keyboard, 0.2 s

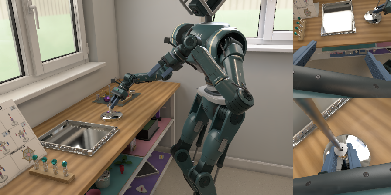R -239 587 1533, -58 70 -43, -59 1 81, 22. L 39 304 1170, -70 68 23, 53 27 80, 110. Base. Camera 660, -1 33 94, 100 3 0

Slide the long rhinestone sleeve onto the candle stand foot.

R> x22
